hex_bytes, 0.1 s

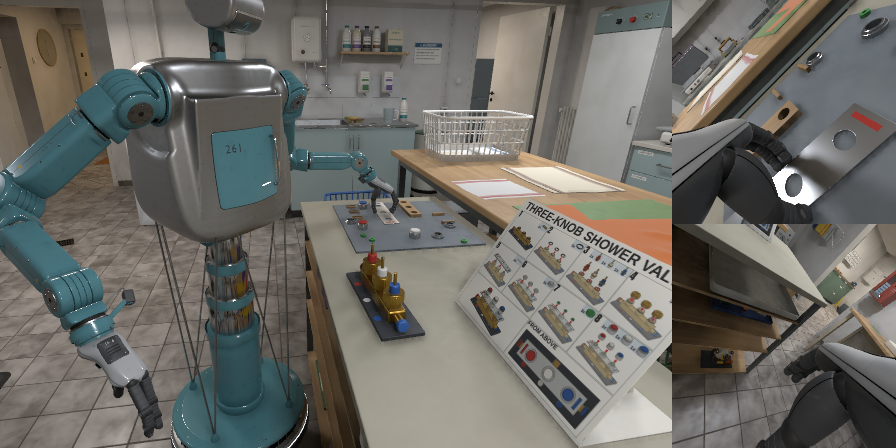R -337 539 526, 0 100 0, 80 0 -60, 96, tips 15 -12 123, 21 106 124, 4 106 125. L 192 515 1503, 0 100 0, -99 0 -15, 52, tips 15 -13 124, 24 -81 125, 6 -80 125. Base. Camera 1337, 0 36 93, 100 -1 0

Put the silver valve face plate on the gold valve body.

8008008008008008000008008008008008008008008008008008008008008008009567FF7F38028058108018008167FD800800800
